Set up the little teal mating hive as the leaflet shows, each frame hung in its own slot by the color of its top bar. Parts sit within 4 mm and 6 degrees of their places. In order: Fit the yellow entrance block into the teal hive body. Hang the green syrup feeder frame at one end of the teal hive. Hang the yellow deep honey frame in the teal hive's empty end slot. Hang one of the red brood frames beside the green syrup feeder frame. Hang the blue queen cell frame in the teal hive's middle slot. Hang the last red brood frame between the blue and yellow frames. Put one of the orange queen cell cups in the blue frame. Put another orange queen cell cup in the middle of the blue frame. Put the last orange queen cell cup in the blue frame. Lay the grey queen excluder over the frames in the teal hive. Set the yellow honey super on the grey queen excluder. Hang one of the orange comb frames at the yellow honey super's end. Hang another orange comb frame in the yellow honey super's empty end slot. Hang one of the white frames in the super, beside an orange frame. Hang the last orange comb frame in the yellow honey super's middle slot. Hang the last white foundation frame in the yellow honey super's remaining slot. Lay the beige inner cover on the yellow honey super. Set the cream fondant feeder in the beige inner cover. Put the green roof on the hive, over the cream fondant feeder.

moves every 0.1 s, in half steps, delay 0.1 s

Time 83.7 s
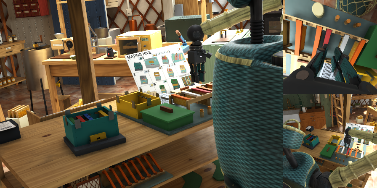C516 R562619720499600500418499443021e677528710

R513520508
R504508503
R500500500
hold
hold
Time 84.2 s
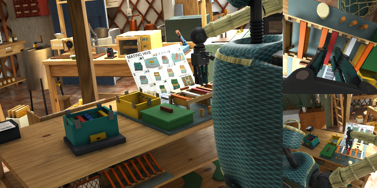C516 R566622722499600500418499442021e681530710

hold
hold
R498498498
hold
R498500500
R498500500
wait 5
R500518498502500498500
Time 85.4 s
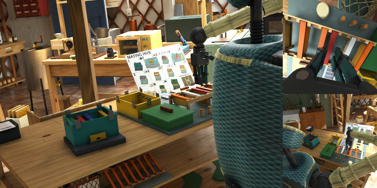C516 R565622722499600500418499442021e680530710

R498538498
R498542498e491514511
R500534498e495516509
R500526498
R500520498
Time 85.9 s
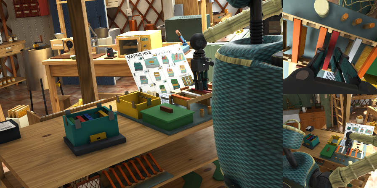C516 R565630722500600501418501442021e678532712

hold
hold
R500500500
R498500500500500500488
hold
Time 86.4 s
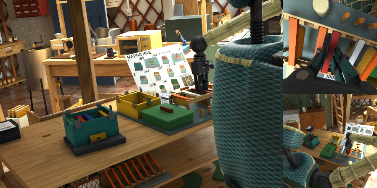C516 R565633722500600501418501442021e677533712

hold
hold
hold
hold
R500474498
R500446498e514486488
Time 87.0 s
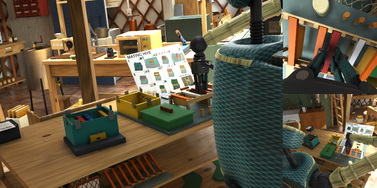C516 R565633722500600501418501442017e677533712

R500416500e516480482
R494402497e513472478
R476406487e490462481
R453420474498502498500e464452485
R429446458498504498500e430450493
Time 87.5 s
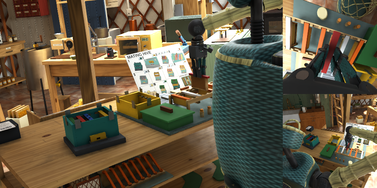C516 R562610720500600501418500442017e680526708

R412472448e411452498
R405486443500502500500e401456499
R404490445498504502500e402464497
R405492443498504502500e402468495
R405492443498504502500e400472491
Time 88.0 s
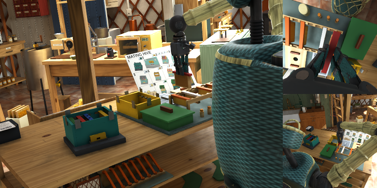C516 R538603706502600499416501445017e656513706

R403492443e401476489
R405492443500504502500e401480487
R405490443500504502500e401482483
R404492445498504502500e400486481
R404492445498504500500e402488477
